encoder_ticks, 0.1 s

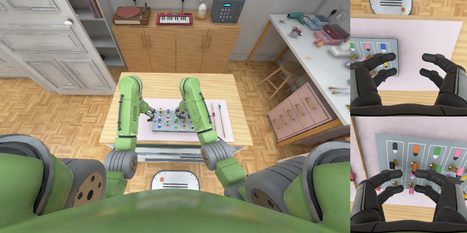R joints -19 -7 55 61 120 147 43, 479 -61 77, -4 -2 -100, -11 99 -2, 22, tips 19 -19 130, 18 19 131, -18 19 131, -18 -19 131. L joints -1 -25 74 64 106 164 17, 436 192 111, -8 0 -100, 0 100 0, 49, tips 18 33 132, 18 -32 131, -18 -33 132, -18 32 132. Torso joints 743. Base. Camera 98 2 752, 48 1 -87, 2 -100 0
1829,1973,2679,2742,3416,3718,2542,22,19,-19,130,18,19,131,-18,19,131,-18,-19,131,2038,1764,2890,2781,3256,3908,2243,49,18,33,132,18,-32,131,-18,-33,132,-18,32,132,743,0,0,2048

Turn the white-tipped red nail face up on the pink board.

1862,2004,2717,2639,3396,3681,2300,25,19,-21,130,18,21,131,-18,21,131,-18,-21,131,2038,1765,2889,2781,3257,3908,2243,49,18,33,132,18,-33,132,-18,-33,132,-18,33,132,743,0,0,2048
